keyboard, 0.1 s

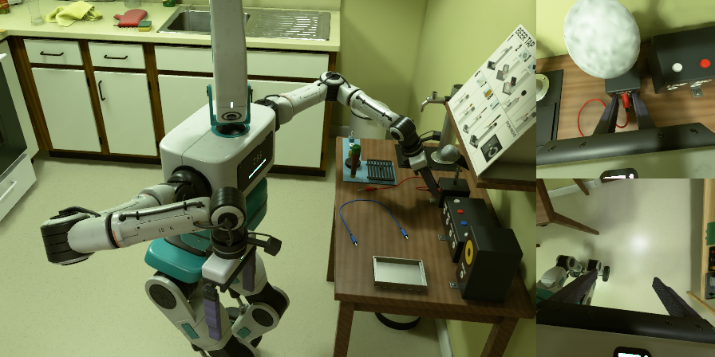R -65 803 691, 0 100 0, -44 0 -90, 128. L 566 981 1364, 53 84 -5, -11 1 -99, 32. Base. Camera 1035, 1 57 82, 100 -1 0

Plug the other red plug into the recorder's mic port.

L> a5 r5 w1
